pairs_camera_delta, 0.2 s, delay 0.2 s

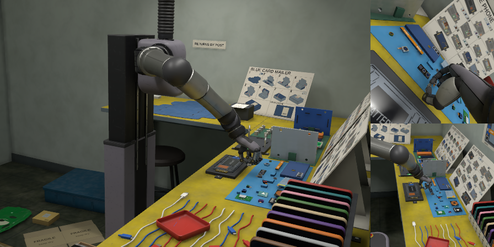R 232 150 1437, -4 97 24, 91 13 -39, 4, tips 15 26 91, 15 48 92, 5 37 56, -8 35 50. Base. Camera 515, 4 -97 -24

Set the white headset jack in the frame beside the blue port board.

position x=-6 y=-24 z=+100 rotation rx=+0.0 ry=+3.3 rz=+0.9 grip=-4 thumb thumb_x=+0 thumb_y=+4 thumb_z=-2 index index_x=+1 index_y=-4 index_z=-2 middle middle_x=+0 middle_y=+0 middle_z=+0 ring ring_x=+0 ring_y=+0 ring_z=+0
